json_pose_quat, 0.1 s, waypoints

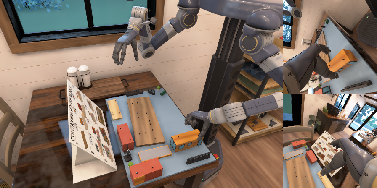R 532 -105 388, 14 30 -94, 93 29 23, 96, tips 15 -12 123, 21 106 124, 4 106 125, -13 107 122, -28 104 102. L 373 221 114, 38 -9 -92, 24 97 0, 86, tips 15 4 124, 24 -97 125, 6 -97 125, -10 -40 66, -22 -39 59. Base. Camera 919 585 787, -44 -66 -61, -84 55 1
{"right": {"position": [0.532, -0.105, 0.388], "rotation": [0.031, -0.571, -0.804, -0.165], "gripper": 0.096, "thumb": [0.015, -0.012, 0.123], "index": [0.021, 0.106, 0.124], "middle": [0.004, 0.106, 0.125], "ring": [-0.013, 0.107, 0.122], "little": [-0.028, 0.104, 0.102]}, "left": {"position": [0.373, 0.221, 0.114], "rotation": [0.198, 0.117, 0.973, -0.025], "gripper": 0.086, "thumb": [0.015, 0.004, 0.124], "index": [0.024, -0.097, 0.125], "middle": [0.006, -0.097, 0.125], "ring": [-0.010, -0.040, 0.066], "little": [-0.022, -0.039, 0.059]}, "base": [0.000, 0.000, 0.000]}

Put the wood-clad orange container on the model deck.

{"right": {"position": [0.533, -0.104, 0.388]}, "left": {"position": [0.374, 0.219, 0.111], "rotation": [0.197, 0.117, 0.973, -0.026], "little": [-0.021, -0.039, 0.059]}}
